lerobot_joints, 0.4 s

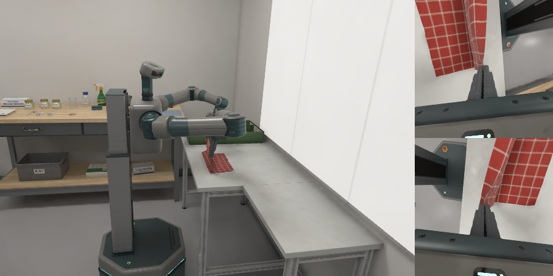R joints 100 34 -96 127 105 -80 2, 422 -98 903, -16 7 -98, 99 -1 -16, 2. L joints 99 45 -97 112 117 -92 -23, 468 205 921, -36 -6 -93, -93 1 36, 2. Torso joints 611. Base. Camera 43 -1658 1536, 21 93 -31, 98 -21 4
{"right_j1.pos": 100.3, "right_j2.pos": 34.0, "right_j3.pos": -96.5, "right_j4.pos": 126.8, "right_j5.pos": 105.3, "right_j6.pos": -80.2, "right_j7.pos": 1.7, "right_grip.pos": 1, "left_j1.pos": 99.4, "left_j2.pos": 44.8, "left_j3.pos": -96.7, "left_j4.pos": 112.2, "left_j5.pos": 116.6, "left_j6.pos": -92.1, "left_j7.pos": -23.1, "left_grip.pos": 1, "t1.pos": 611.0, "forward.pos": 0.0, "left.pos": 0.0, "turn_left.pos": 0.0}

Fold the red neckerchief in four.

{"right_j1.pos": 99.7, "right_j2.pos": 33.9, "right_j3.pos": -97.6, "right_j4.pos": 124.8, "right_j5.pos": 105.6, "right_j6.pos": -79.9, "right_j7.pos": -0.6, "right_grip.pos": 0, "left_j1.pos": 99.5, "left_j2.pos": 45.2, "left_j3.pos": -96.9, "left_j4.pos": 112.6, "left_j5.pos": 116.0, "left_j6.pos": -91.4, "left_j7.pos": -23.3, "left_grip.pos": 0, "t1.pos": 610.5, "forward.pos": 0.1, "left.pos": 0.1, "turn_left.pos": 0.0}
